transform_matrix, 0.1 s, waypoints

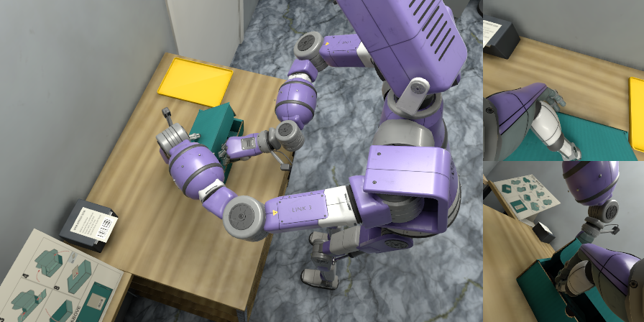R 448 54 951, 49 0 -87, 79 43 44, 0, tips 17 40 125, 24 50 126, 6 44 122, -10 41 61. L 585 42 958, -24 -66 -71, -67 -41 61, 80, tips 16 5 124, 24 -92 125, 4 -88 125, -10 -40 66. Base. Camera 225 572 1994, 15 -45 -88, -96 -29 -2
right matrix: -0.376 0.785 0.492 0.448 0.902 0.431 0.002 0.054 -0.210 0.444 -0.871 0.951; gripper: 0.000; thumb: 0.017 0.040 0.125; index: 0.024 0.050 0.126; middle: 0.006 0.044 0.122; ring: -0.010 0.041 0.061
left matrix: 0.699 -0.674 -0.239 0.585 -0.624 -0.412 -0.664 0.042 0.349 0.613 -0.709 0.958; gripper: 0.080; thumb: 0.016 0.005 0.124; index: 0.024 -0.092 0.125; middle: 0.004 -0.088 0.125; ring: -0.010 -0.040 0.066
base: 0.000 0.000 0.000

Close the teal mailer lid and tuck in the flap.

right matrix: -0.377 0.790 0.484 0.451 0.903 0.429 0.003 0.054 -0.205 0.439 -0.875 0.951; thumb: 0.019 0.069 0.110; index: 0.020 0.036 0.119; middle: 0.005 0.038 0.118; ring: -0.010 0.041 0.060
left matrix: 0.689 -0.684 -0.240 0.584 -0.631 -0.403 -0.663 0.042 0.356 0.608 -0.709 0.956; gripper: 0.064; thumb: 0.010 -0.002 0.124; index: 0.024 -0.093 0.125; middle: 0.005 -0.086 0.125
